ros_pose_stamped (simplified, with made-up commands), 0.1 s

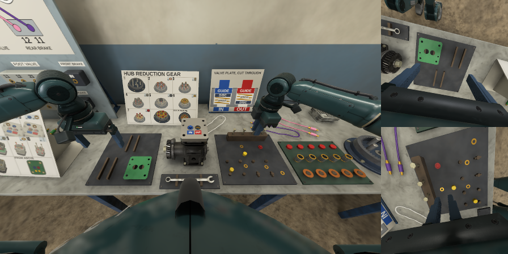R 477 -280 924, 0 0 -100, -100 0 0, 17. L 371 296 974, 0 0 -100, 0 100 0, 110. Base. Head 0 46. Camera 110 0 1324, 70 0 -72, 0 -100 0
right_pose: {position: {x: 0.4765, y: -0.2801, z: 0.9242}, orientation: {x: 0.709, y: -0.705, z: -0.003, w: 0.000}}
right_gripper: {position: 0.0174}
left_pose: {position: {x: 0.3711, y: 0.2963, z: 0.9741}, orientation: {x: 0.001, y: 1.000, z: 0.001, w: 0.001}}
left_gripper: {position: 0.1099}
base: {forward: 0.0000, left: 0.0000, turn_left: 0.000}
head: {pan: -0.002, tilt: 0.800}

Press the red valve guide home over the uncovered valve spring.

right_pose: {position: {x: 0.4822, y: -0.3243, z: 0.8918}, orientation: {x: 0.708, y: -0.706, z: -0.001, w: 0.000}}
left_pose: {position: {x: 0.3710, y: 0.2959, z: 0.9741}, orientation: {x: 0.001, y: 1.000, z: 0.001, w: 0.001}}
base: {forward: -0.0001, left: 0.0000, turn_left: 0.000}
head: {pan: -0.003, tilt: 0.798}
